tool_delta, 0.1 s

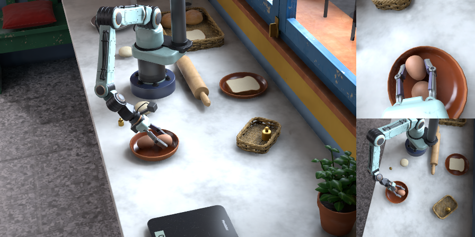R -93 1108 1554, 69 72 -3, -4 0 -100, 42. Camera 1137, -2 55 83, 100 4 0

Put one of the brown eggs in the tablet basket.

R502500498500500500496
